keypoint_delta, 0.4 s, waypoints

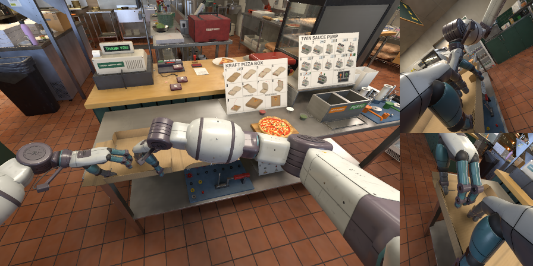R -215 585 431, 6 100 -2, -82 6 57, 119, tips 23 -9 152, 30 130 154, 6 130 154. L -321 557 394, 43 89 18, -82 47 -33, 56, tips 20 -20 153, 30 -96 155, 6 -96 154. Base. Head -11 42. Camera 612, 0 67 74, 100 0 0

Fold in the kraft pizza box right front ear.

R497516503508490493515508485t499500500i500500500m501493502 L500473501504499502496503499t502498500 B500500500
